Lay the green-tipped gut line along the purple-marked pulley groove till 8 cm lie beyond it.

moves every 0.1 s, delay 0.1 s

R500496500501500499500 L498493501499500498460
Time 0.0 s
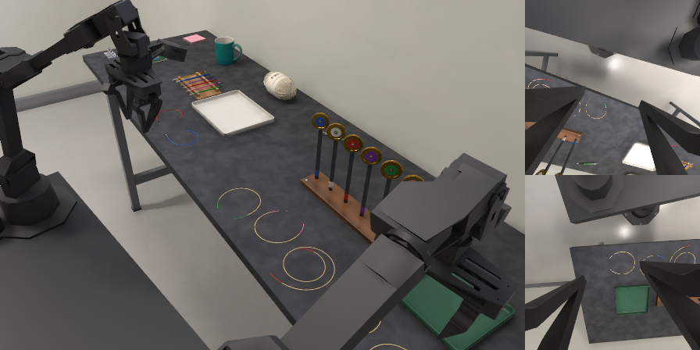C537 R546622335499600499435500576066 L437615443498600501435498576066

L500496503499501498460
L504500506499503497460
L511508513500507497500
L520516522500511497500
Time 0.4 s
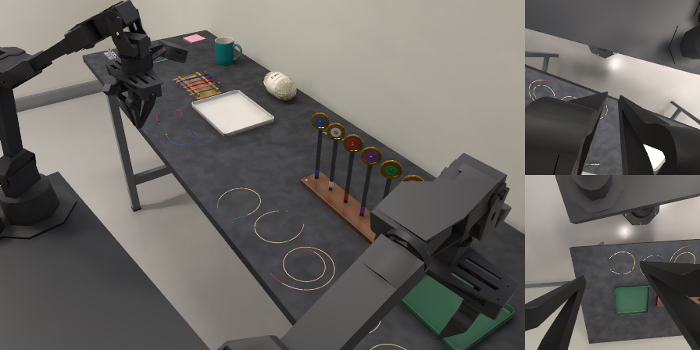C537 R546622335499600499435500576066 L439617444499600500438499579015

L528524531501515496500
L535531538501517496500
L540538541501519496500
L541541542501520497500
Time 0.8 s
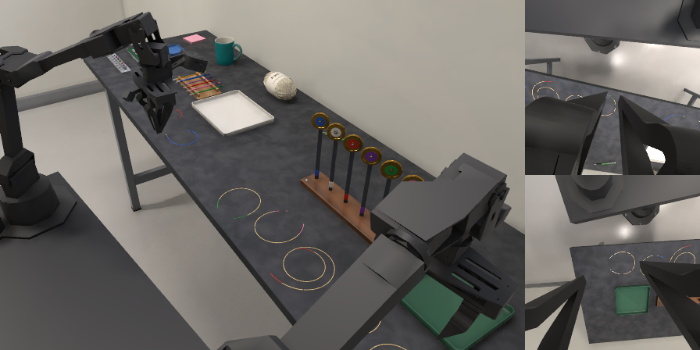C537 R546622335499600499435500576066 L448626453502600501455500589015

L542542542501521496500
L542542542501521496500
L543542542501521496500
L543541542501521496500
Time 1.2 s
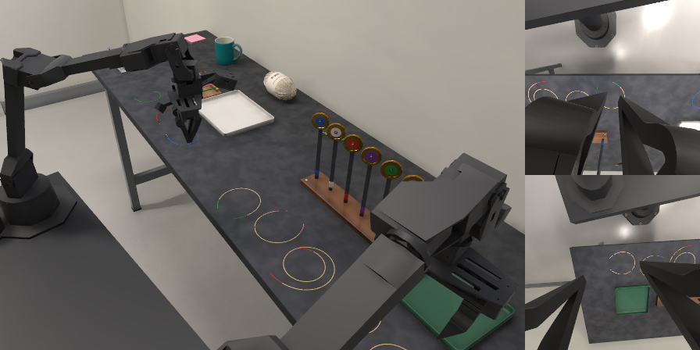C537 R546622335499600499435500576066 L461640466505600502478500598015

L543542541501521496500
L543541540500521494500
L541540537499520494500
L537542533499520493500
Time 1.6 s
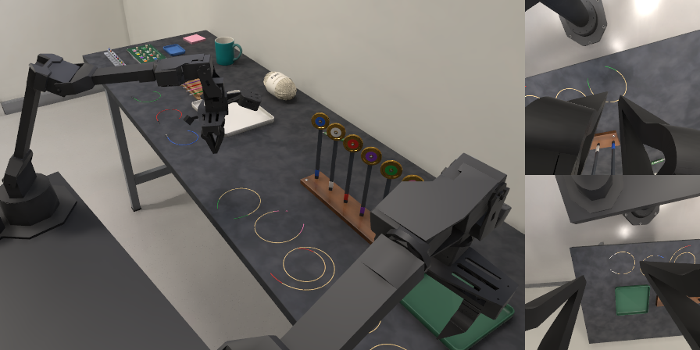C537 R546622335499600499435500576066 L474657478506600501503499600015

L531541527499518494500
L526540521499517494494
L520537515499515495500
L514535511499513496500
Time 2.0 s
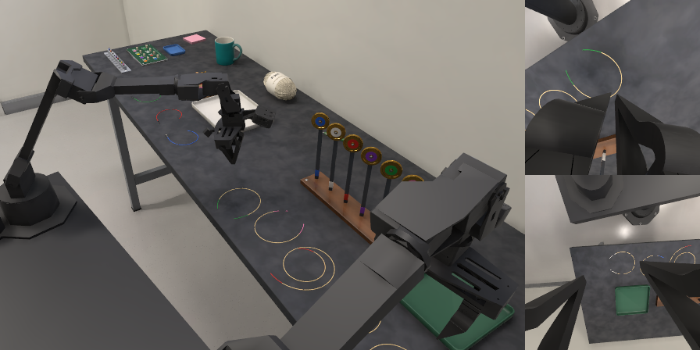C537 R546622335499600499435500576066 L482672485511599498523500597007

L510530509500509497500
L508524508500505497500
L507517507
L506510505500501498500
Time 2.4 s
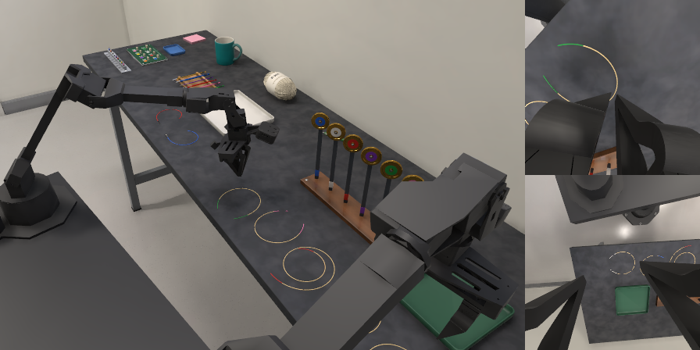C537 R546622335499600499435500576066 L485682488512599497531499595007

L504504504
hold
hold
L502494503
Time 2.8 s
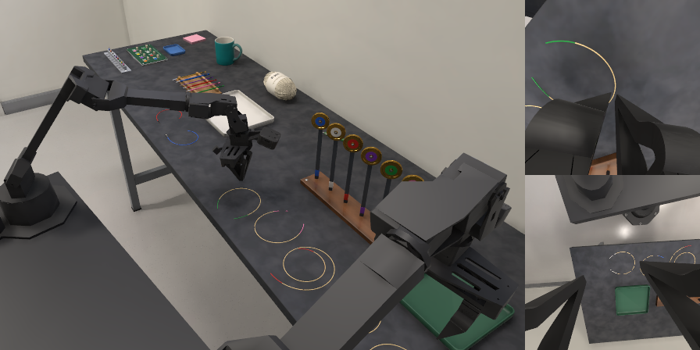C537 R546622335499600499435500576066 L485684488512599497531499595007

hold
L506494501500501497500
L513494499500503496500
L518496498500504495500
L521497497500505495500
L518500497501505496500
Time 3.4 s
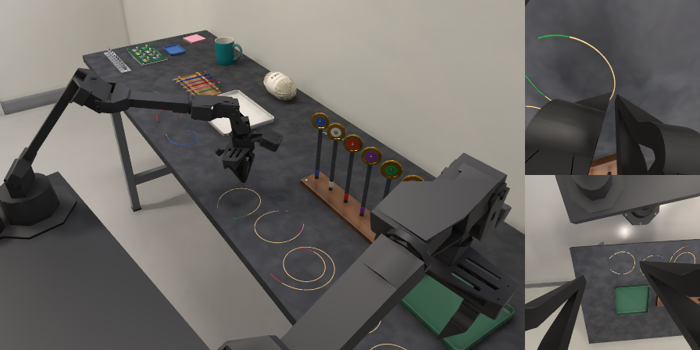C537 R546622335499600499435500576066 L488686488513599496534499594007

L513504497501505498500
L510505496
L507504496500503499500
L507500497
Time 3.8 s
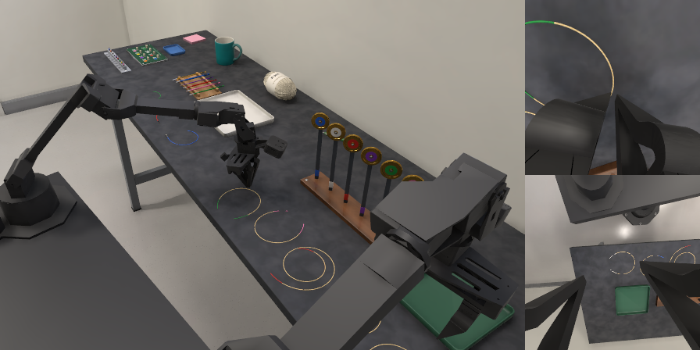C537 R546622335499600499435500576066 L490691488511599496537499593007

hold
hold
hold
L506493498500501497497
hold
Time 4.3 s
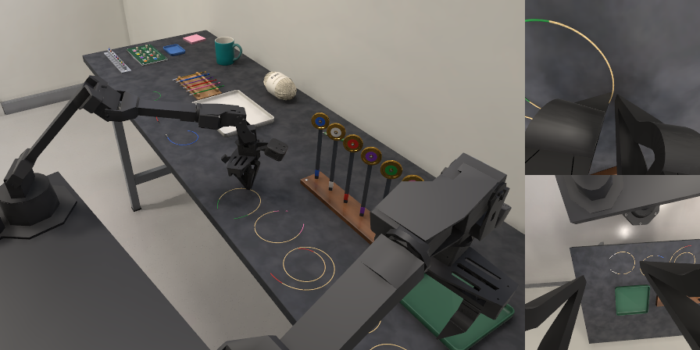C537 R546622335499600499435500576066 L490692488511599496538499593004

hold
hold
L505493497
hold
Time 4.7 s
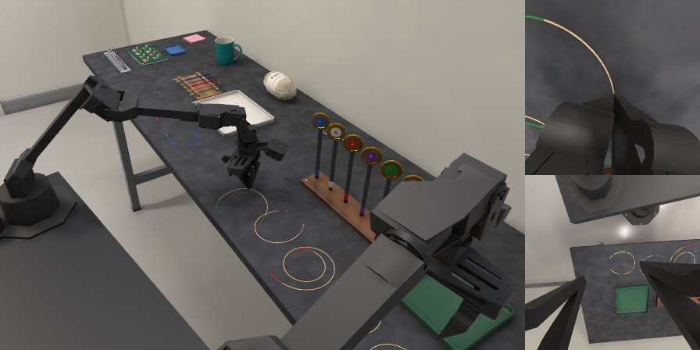C537 R546622335499600499435500576066 L490692488511599496538499593000

hold
hold
hold
hold
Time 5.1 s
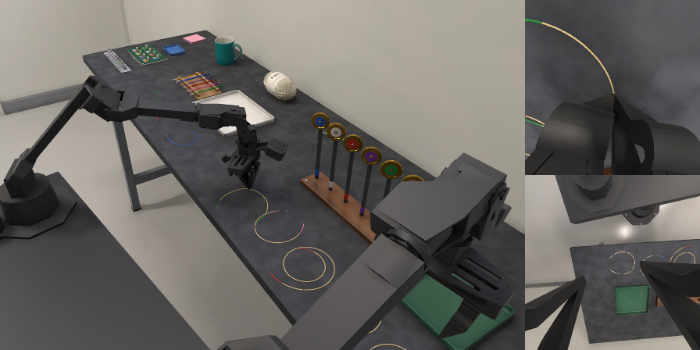C537 R546622335499600499435500576066 L490692488511599496538499593000

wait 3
L505490497
L504486497
L504479497
L504471497
L505463497
L505459497
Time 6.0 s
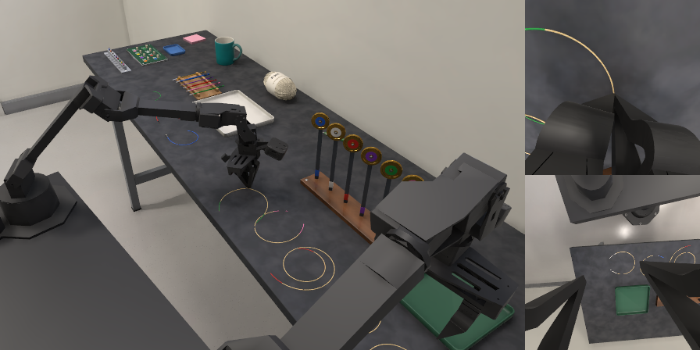C537 R546622335499600499435500576066 L490690488510599496538500592000

L505459497
L505462497
L506465498
hold
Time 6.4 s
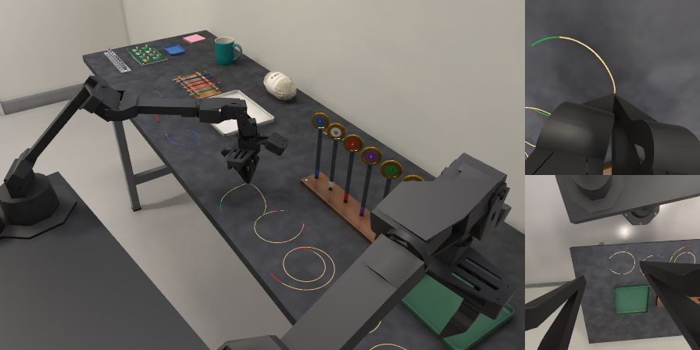C537 R546622335499600499435500576066 L489686488508600496538501592000

hold
L507471498
hold
hold
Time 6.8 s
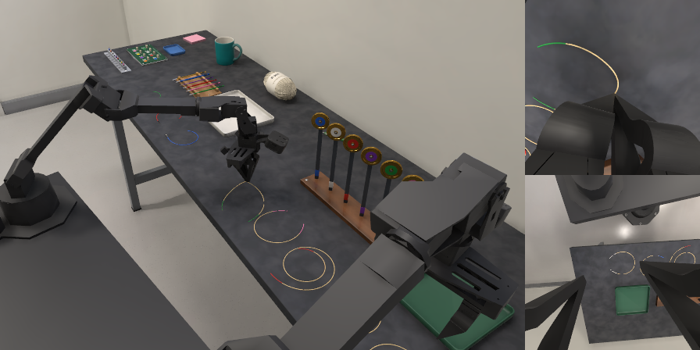C537 R546622335499600499435500576066 L489685488508600496538501592000

hold
hold
hold
hold
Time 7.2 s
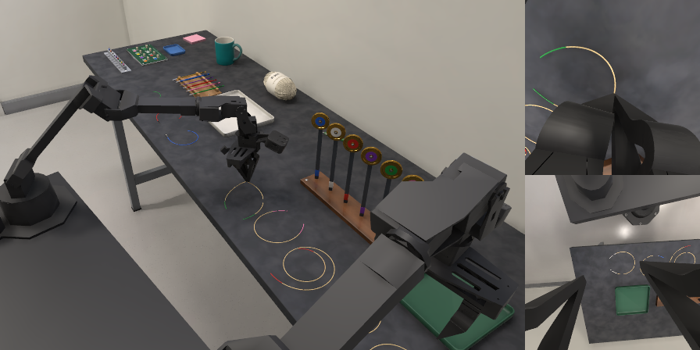C537 R546622335499600499435500576066 L489685488508600496538501592000

hold
hold
hold
hold
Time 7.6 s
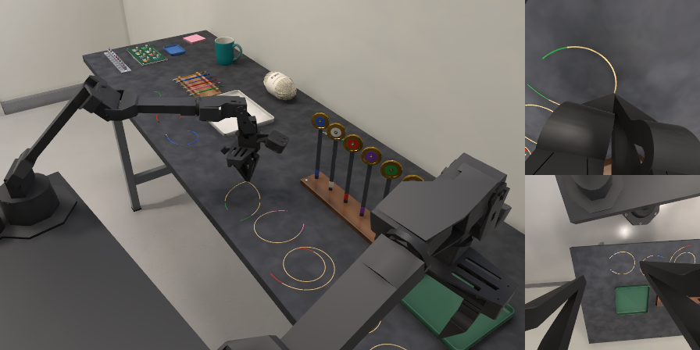C537 R546622335499600499435500576066 L489685488508600496538501592000

hold
hold
hold
hold
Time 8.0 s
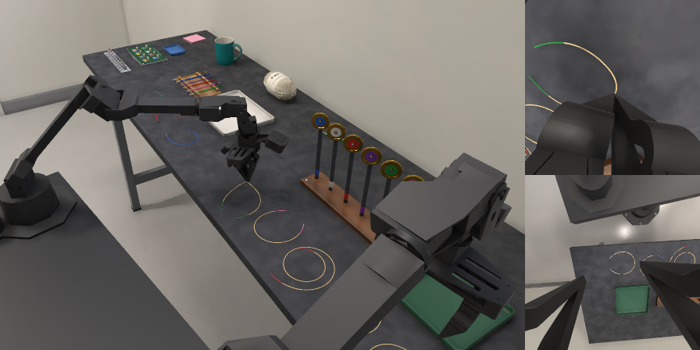C537 R546622335499600499435500576066 L489685488508600496538501592000

hold
hold
hold
hold
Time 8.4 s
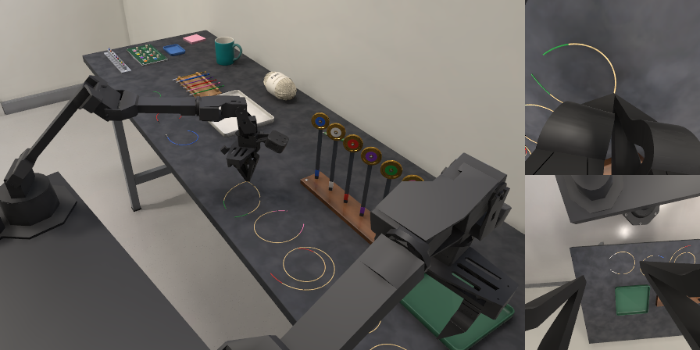C537 R546622335499600499435500576066 L489685487508600496538501592000

hold
hold
hold
hold
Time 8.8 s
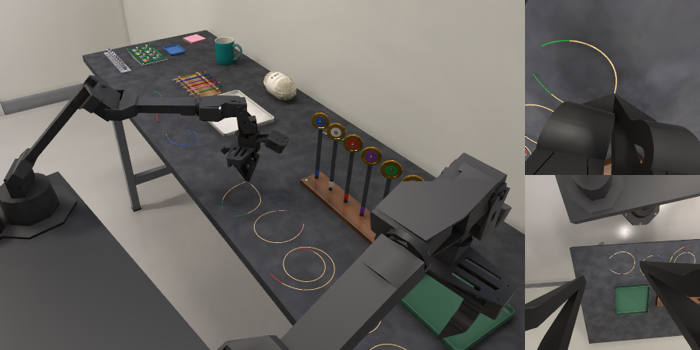C537 R546622335499600499435500576066 L489685487508600496538501592000

hold
hold
hold
hold
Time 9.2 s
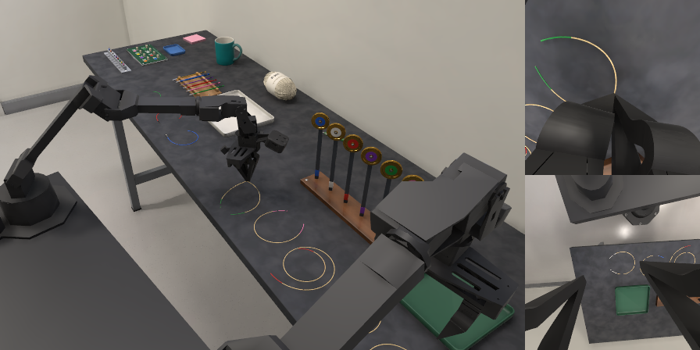C537 R546622335499600499435500576066 L489685487508600496538501592000

hold
hold
hold
hold
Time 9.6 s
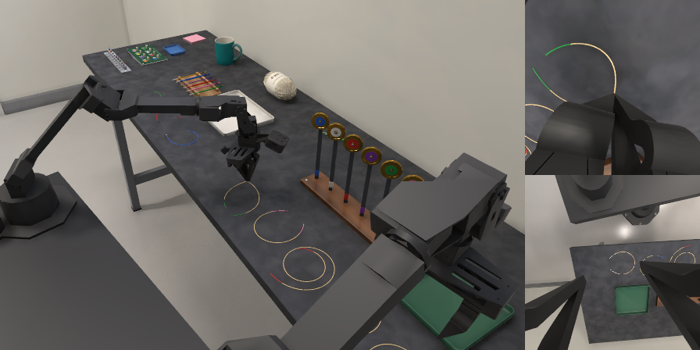C537 R546622335499600499435500576066 L489685487508600496538501592000

hold
hold
hold
hold
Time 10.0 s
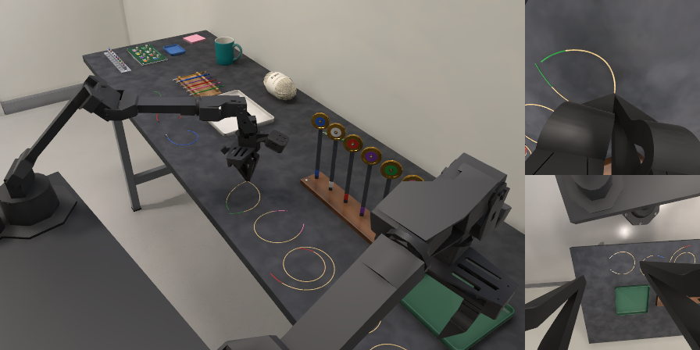C537 R546622335499600499435500576066 L489685487508600496538501592000

hold
hold
hold
hold
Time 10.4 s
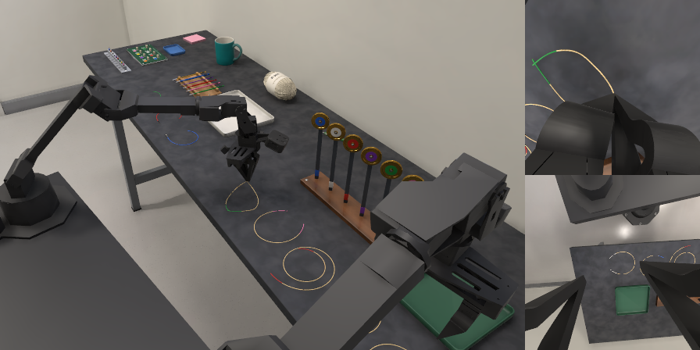C537 R546622335499600499435500576066 L489685487508600496538501592000

hold
hold
hold
hold
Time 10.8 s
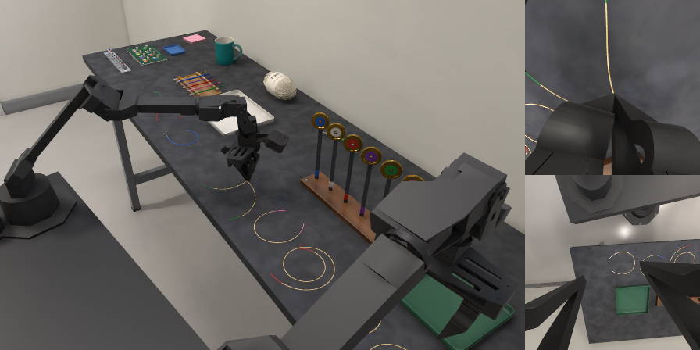C537 R546622335499600499435500576066 L489685487508600496538501592000

hold
hold
hold
hold
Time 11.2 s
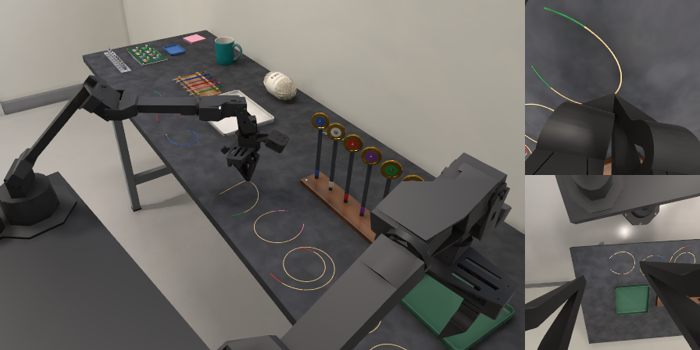C537 R546622335499600499435500576066 L489685487508600496538501592000

hold
hold
hold
hold
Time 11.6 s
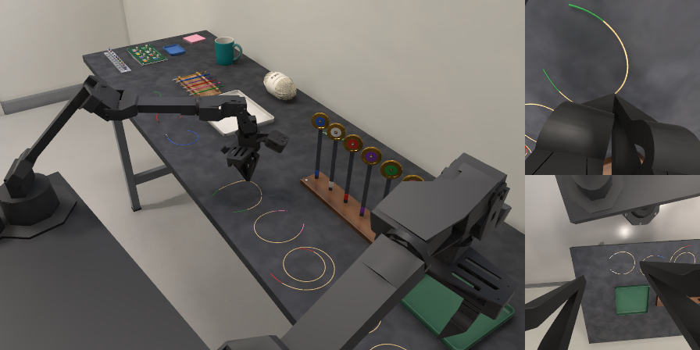C537 R546622335499600499435500576066 L489685487508600496538501592000

hold
hold
hold
hold
hold
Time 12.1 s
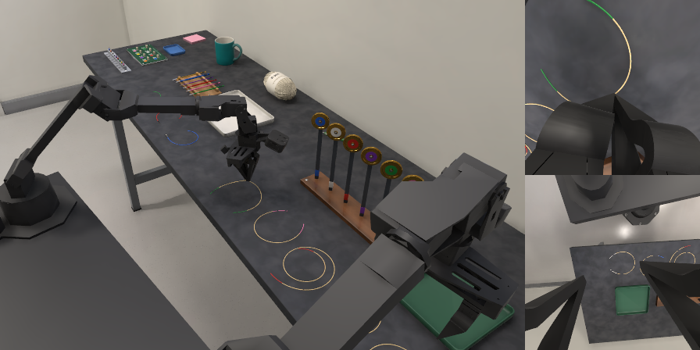C537 R546622335499600499435500576066 L489685487508600496538501592000

hold
hold
hold
hold
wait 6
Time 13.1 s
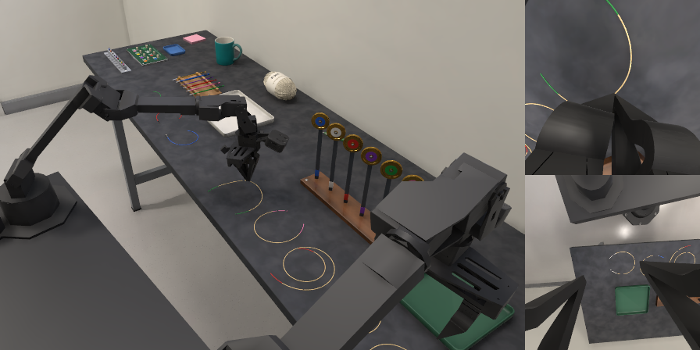C537 R546622335499600499435500576066 L489685487509600496538501592000

hold
hold
hold
hold
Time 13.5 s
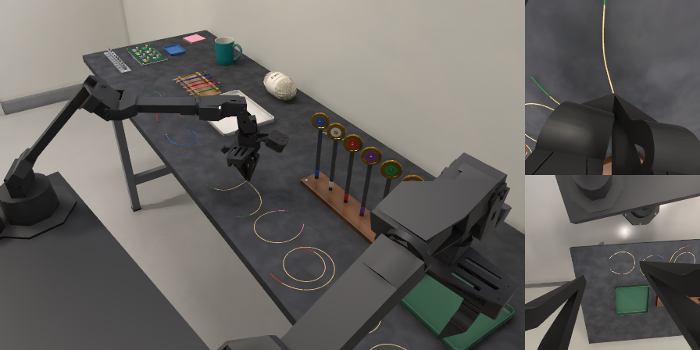C537 R546622335499600499435500576066 L489685487509600496538501592000

hold
hold
hold
hold
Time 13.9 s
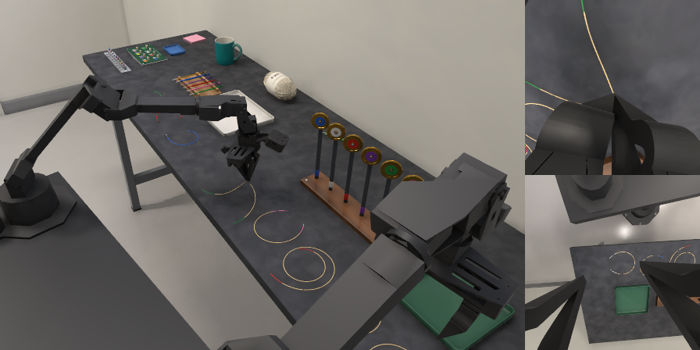C537 R546622335499600499435500576066 L489685487509600496538501592000

hold
hold
hold
hold
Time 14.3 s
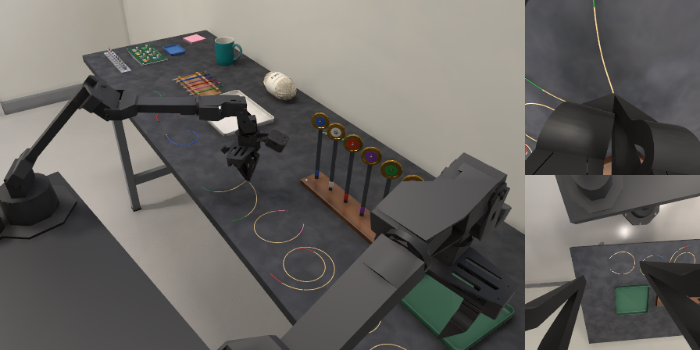C537 R546622335499600499435500576066 L489685487509600496538501592000

hold
hold
hold
hold
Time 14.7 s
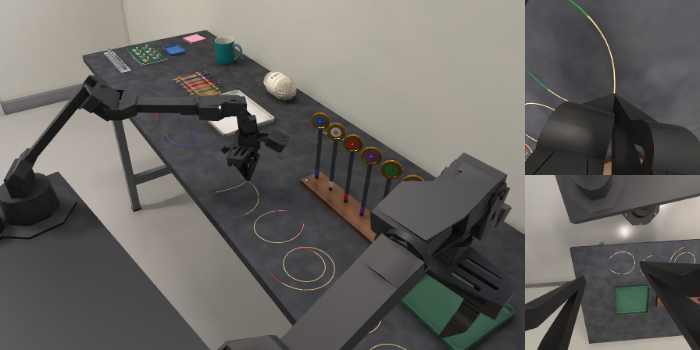C537 R546622335499600499435500576066 L489685487509600496538501592000

hold
hold
hold
hold
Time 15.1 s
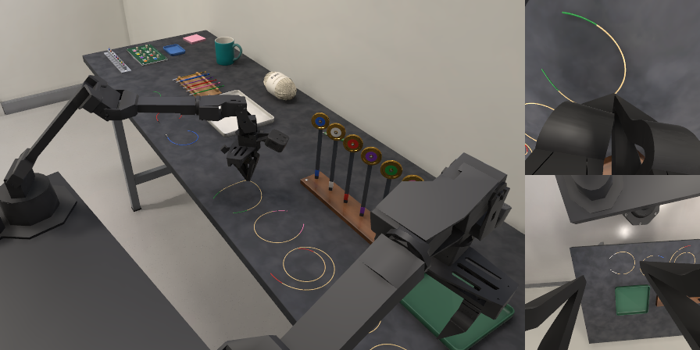C537 R546622335499600499435500576066 L489685487509600496538501592000

hold
hold
hold
hold
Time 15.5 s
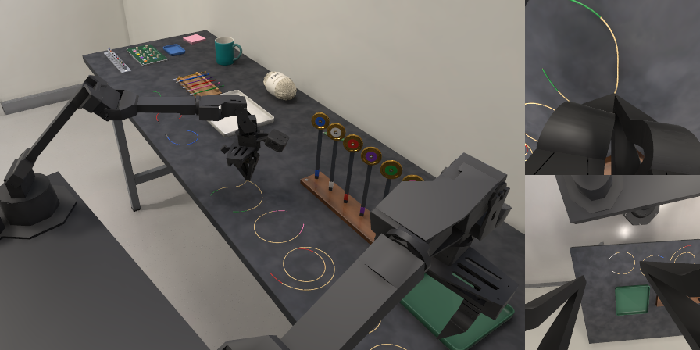C537 R546622335499600499435500576066 L489685487509600496539501592000

hold
hold
hold
hold
